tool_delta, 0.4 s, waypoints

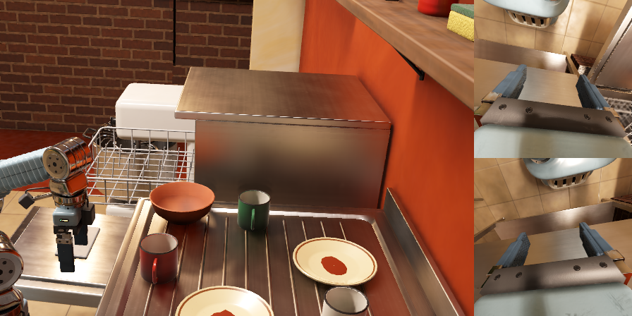R -328 682 657, 0 100 0, 1 0 100, 94. L -317 670 999, 0 100 0, 1 0 100, 94. Camera 1529, 2 39 92, 100 -5 0

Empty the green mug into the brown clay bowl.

R500500454500500500500 L500500454500500500500
